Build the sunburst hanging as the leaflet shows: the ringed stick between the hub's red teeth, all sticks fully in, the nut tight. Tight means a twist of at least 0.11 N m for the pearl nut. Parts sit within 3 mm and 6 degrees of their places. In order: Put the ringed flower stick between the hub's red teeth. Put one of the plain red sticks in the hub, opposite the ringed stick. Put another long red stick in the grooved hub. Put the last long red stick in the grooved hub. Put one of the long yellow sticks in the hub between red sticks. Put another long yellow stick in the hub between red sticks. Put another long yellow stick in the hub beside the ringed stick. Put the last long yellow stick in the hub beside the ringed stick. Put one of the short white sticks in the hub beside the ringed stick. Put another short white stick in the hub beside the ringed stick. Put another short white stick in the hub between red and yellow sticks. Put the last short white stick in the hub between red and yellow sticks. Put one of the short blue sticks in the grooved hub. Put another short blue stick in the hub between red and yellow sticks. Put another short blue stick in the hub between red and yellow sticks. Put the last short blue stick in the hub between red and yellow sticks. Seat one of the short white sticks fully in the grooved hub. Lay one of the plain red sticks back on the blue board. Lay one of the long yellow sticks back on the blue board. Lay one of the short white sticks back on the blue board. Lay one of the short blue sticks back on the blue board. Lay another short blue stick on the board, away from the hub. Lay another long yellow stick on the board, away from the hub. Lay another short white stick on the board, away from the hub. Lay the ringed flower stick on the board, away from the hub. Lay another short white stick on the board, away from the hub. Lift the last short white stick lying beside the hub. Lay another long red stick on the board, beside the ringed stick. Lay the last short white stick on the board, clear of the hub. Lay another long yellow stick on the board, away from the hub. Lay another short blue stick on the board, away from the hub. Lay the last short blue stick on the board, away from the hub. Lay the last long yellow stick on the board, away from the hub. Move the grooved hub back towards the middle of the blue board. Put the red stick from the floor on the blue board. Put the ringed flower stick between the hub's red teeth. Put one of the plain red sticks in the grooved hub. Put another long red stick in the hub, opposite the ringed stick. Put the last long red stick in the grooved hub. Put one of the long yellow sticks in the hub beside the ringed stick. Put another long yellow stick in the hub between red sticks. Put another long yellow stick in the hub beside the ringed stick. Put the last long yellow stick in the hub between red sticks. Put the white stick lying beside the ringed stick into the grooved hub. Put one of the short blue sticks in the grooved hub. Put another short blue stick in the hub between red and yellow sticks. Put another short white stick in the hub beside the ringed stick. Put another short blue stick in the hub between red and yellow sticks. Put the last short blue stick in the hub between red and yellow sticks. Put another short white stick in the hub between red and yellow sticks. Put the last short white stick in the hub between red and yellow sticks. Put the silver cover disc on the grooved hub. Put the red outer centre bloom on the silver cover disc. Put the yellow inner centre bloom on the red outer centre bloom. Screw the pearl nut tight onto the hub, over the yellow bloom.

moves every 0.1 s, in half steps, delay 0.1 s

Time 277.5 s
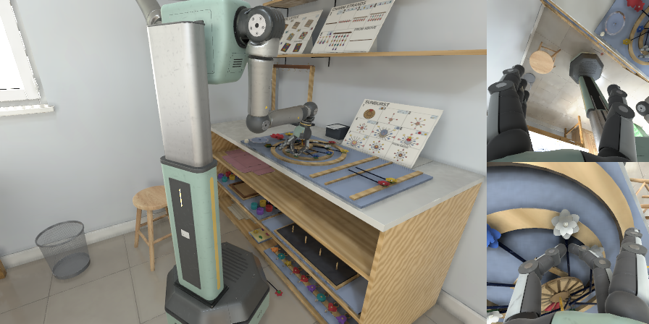C522 R571619570480598505404479521000t500489645i523588641m500507647r477586642e515562507 L446498639500600500584500446126t500576645i523426647m500426647r477426647e378424609

Rr500499500
Rr500497502
hold
Rr500496502
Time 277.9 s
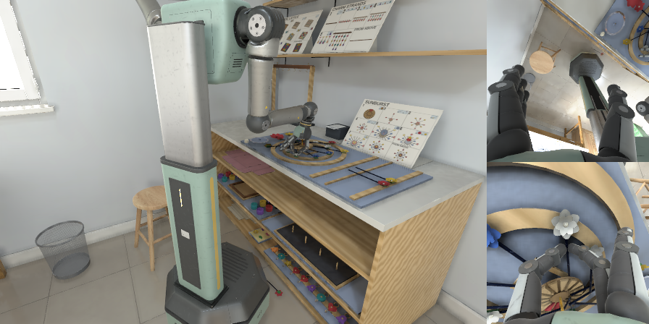C522 R571619570480598505404479521000t500489645i523583643m500507647r477584643e515562507 L446498639500600500584500446126t500576645i523426647m500426647r477426647e378424609

Rr500499500
hold
Rr500499500
Rr500497501
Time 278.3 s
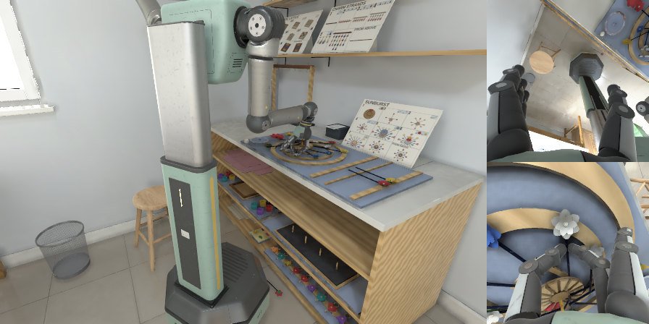C522 R571619570480598505404479521000t500489645i523583643m500507647r477581644e515562507 L446498639500600500584500446126t500576645i523426647m500426647r477426647e378424609

R499498498
R499492498
R501484497
R501470497
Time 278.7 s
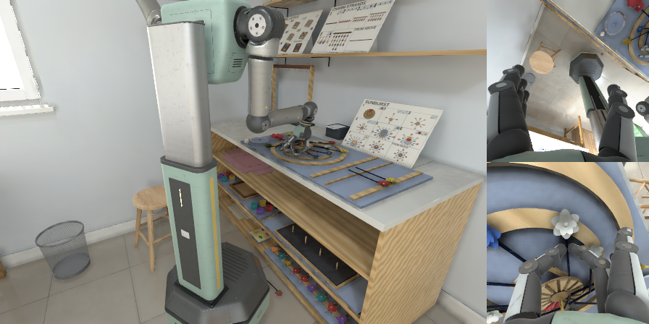C522 R571617570480598505404479521000t500489645i523583644m500507647r477579645e515562507 L446498639500600500584500446126t500576645i523426647m500426647r477426647e378424609

R501458497500502500500
R504462491500508500500
R509474482500518500500
R515482468500532500500
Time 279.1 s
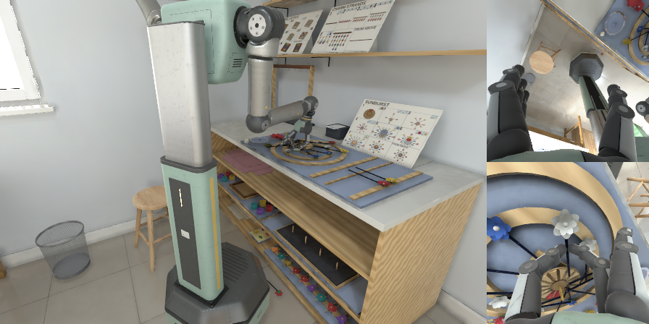C522 R572610569481598506405480526000t500489645i523583644m500507647r477579645e514562507 L446498639500600500584500446126t500576645i523426647m500426647r477426647e378424609

R521484453498546501500
R529490438498562501500
R534496426499576498500
R536500421498582496500
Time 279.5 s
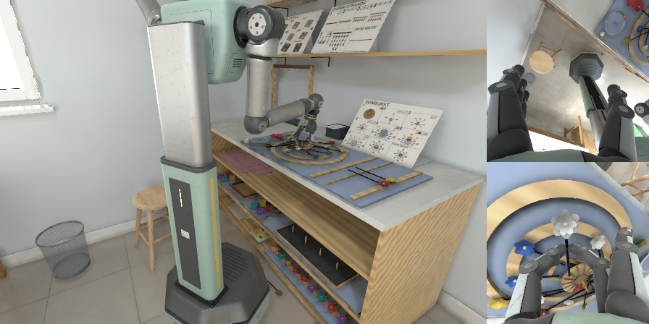C522 R578607556485598514428480567000t500489645i523583644m500507647r477579645e510563501 L446498639500600500584500446126t500576645i523426647m500426647r477426647e378424609

R538500420496584497500e487502462
R539500417497584499500e491502464
R539500417497584499500
R539500419497586499500
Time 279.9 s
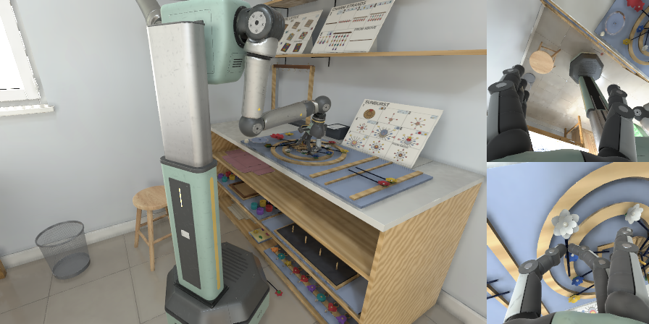C522 R587608539496598518483481597000t500489645i523583644m500507647r477579645e507563494 L446498639500600500584500446126t500576645i523426647m500426647r477426647e378424609

R539500419496586500500
R538498420496584500500
R538500420497584499500
R535506424497580499500
